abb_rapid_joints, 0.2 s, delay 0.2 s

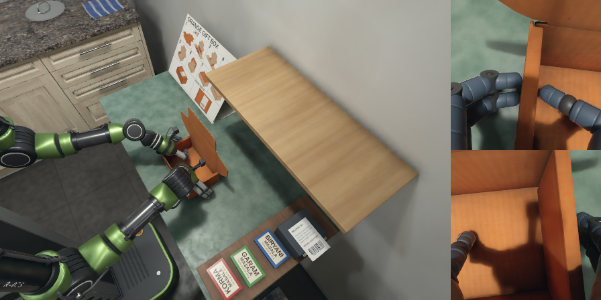R joints -15 -5 95 34 -62 86, 512 -77 21, 43 -6 -90, -1 -100 6, 116, tips 0 -69 145, 12 62 147, -12 67 147. L joints -12 -9 93 40 -45 71, 536 99 18, 64 7 -76, 6 -100 -4, 18, tips 0 23 129, 12 -13 131, -12 -13 131. Torso joints 788. Base. Camera 349 -474 925, 30 44 -85, 83 -55 1
T_ROB_R: MoveAbsJ [-14.7,-5.1,95.2,34.0,-61.6,86.0], vmax, fine, tool0;
T_ROB_R: g_MoveTo 116.5;
T_ROB_R: Set_thumb [0.0,-68.8,144.7];
T_ROB_R: Set_index [11.5,62.5,147.1];
T_ROB_R: Set_middle [-11.5,67.1,146.6];
T_ROB_L: MoveAbsJ [-12.2,-9.1,93.1,40.4,-45.0,70.9], vmax, fine, tool0;
T_ROB_L: g_MoveTo 18.4;
T_ROB_L: Set_thumb [0.0,22.9,129.2];
T_ROB_L: Set_index [11.5,-12.5,130.8];
T_ROB_L: Set_middle [-11.5,-12.7,131.5];
Set_torso [788.4];
Set_base [0.0,0.0,0.0];

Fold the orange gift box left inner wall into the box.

T_ROB_R: MoveAbsJ [-15.7,-4.8,93.9,32.0,-61.3,86.9], vmax, fine, tool0;
T_ROB_R: g_MoveTo 126.1;
T_ROB_R: Set_thumb [0.0,-82.8,141.9];
T_ROB_R: Set_index [11.5,70.3,146.0];
T_ROB_R: Set_middle [-11.5,71.3,147.0];
T_ROB_L: MoveAbsJ [-12.5,-9.4,92.9,40.7,-43.9,70.1], vmax, fine, tool0;
T_ROB_L: g_MoveTo 26.1;
T_ROB_L: Set_thumb [0.0,22.3,128.7];
T_ROB_L: Set_index [11.5,-21.1,130.3];
T_ROB_L: Set_middle [-11.5,-21.1,130.1];
Set_base [-0.1,0.0,0.0];
